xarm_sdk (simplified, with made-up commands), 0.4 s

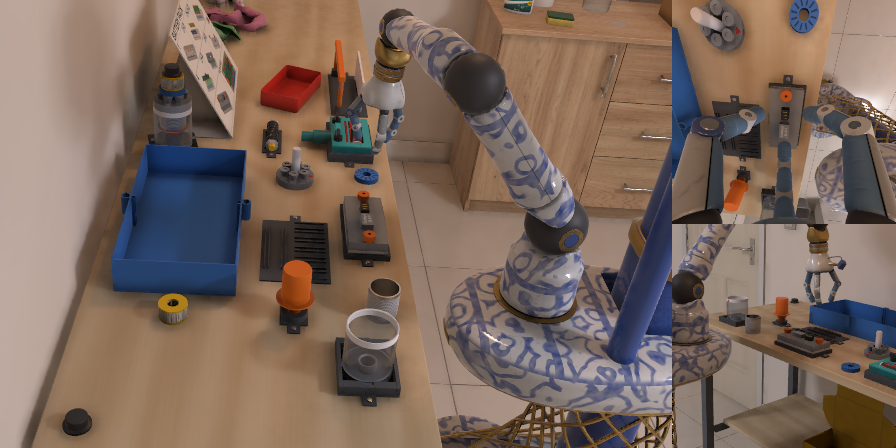R 370 -307 189, 7 -6 -100, -89 44 -9, 50, tips 0 -33 146, 28 17 147, -28 17 146. Base. Camera 574 1213 994, -8 -83 -56, -100 3 9
arm.set_servo_cartesian([369.7, -307.0, 188.8, -174.7, -1.3, -116.3])
arm.set_gripper_position(297)
arm.move_thumb(0.0, -32.7, 146.4)
arm.move_index(28.4, 16.8, 146.5)
arm.move_middle(-28.0, 16.9, 146.4)
base.move(0.0, 0.0, 0.0)

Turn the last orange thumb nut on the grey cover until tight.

finish()
